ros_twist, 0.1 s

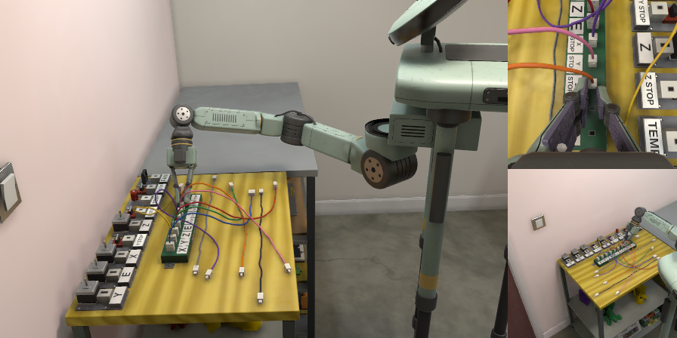R 804 77 51, -17 53 -83, 95 30 0, 12. Base. Camera 155 1284 754, 30 -86 -42, -95 -31 -5

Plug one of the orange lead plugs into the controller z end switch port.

twist: {linear: {x: 0.000, y: 0.000, z: 0.000}, angular: {x: 0.00, y: 0.00, z: 0.00}}
gripper: {position: 0.027}
cmd_vel: {linear: {x: 0.000, y: 0.000}, angular: {z: 0.00}}
